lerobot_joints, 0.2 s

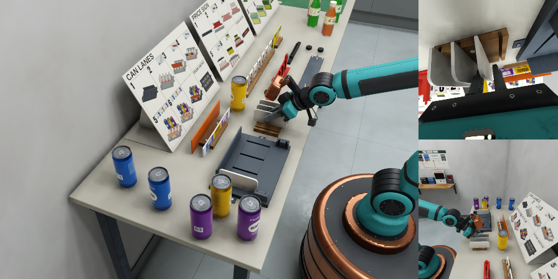R joints 20 -24 139 -5 19 6, 505 -169 50, 66 -27 -70, 38 92 0, 20. Camera 695 858 861, 2 -74 -67, -100 -2 -1
{"j1.pos": 20.2, "j2.pos": -23.9, "j3.pos": 139.4, "j4.pos": -4.5, "j5.pos": 18.9, "j6.pos": 5.9, "grip.pos": 18}

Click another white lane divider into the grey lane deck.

{"j1.pos": 20.1, "j2.pos": -23.7, "j3.pos": 139.9, "j4.pos": -5.2, "j5.pos": 18.3, "j6.pos": 6.6, "grip.pos": 18}
